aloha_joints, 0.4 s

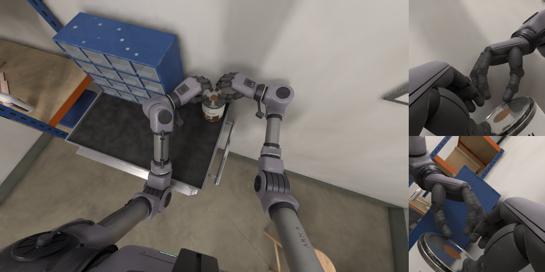R joints 40 -4 58 -103 79 101, 611 35 1105, 13 69 -71, 13 69 71, 25, tips 16 30 123, 22 69 126, 5 69 125, -13 70 122, -33 70 110. L joints 15 -7 118 41 -64 -34, 589 95 1104, 55 -45 -70, -55 44 -71, 24, tips 16 -30 124, 22 -69 125, 5 -70 125, -13 -70 122, -33 -71 110. Torso joints 512. Base. Camera 215 13 1600, 35 9 -93, 24 -97 0
[0.263, -0.114, 2.064, 0.707, -1.120, -0.587, 0.25, 0.016, -0.030, 0.124, 0.022, -0.069, 0.125, 0.005, -0.070, 0.125, -0.013, -0.070, 0.122, -0.033, -0.071, 0.110, 0.699, -0.069, 1.020, -1.799, 1.370, 1.755, 0.26, 0.016, 0.030, 0.123, 0.022, 0.069, 0.126, 0.005, 0.069, 0.125, -0.013, 0.070, 0.122, -0.033, 0.070, 0.110, 0.512, 0.000, 0.000, 0.000]

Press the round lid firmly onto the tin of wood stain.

[0.289, -0.124, 2.084, 0.680, -1.164, -0.555, 0.53, 0.012, -0.003, 0.125, 0.022, -0.070, 0.125, 0.005, -0.070, 0.125, -0.013, -0.070, 0.122, -0.033, -0.071, 0.110, 0.712, -0.071, 1.052, -1.812, 1.378, 1.801, 0.50, 0.011, 0.007, 0.125, 0.022, 0.070, 0.126, 0.005, 0.070, 0.125, -0.013, 0.070, 0.122, -0.033, 0.070, 0.110, 0.511, 0.000, 0.000, 0.000]
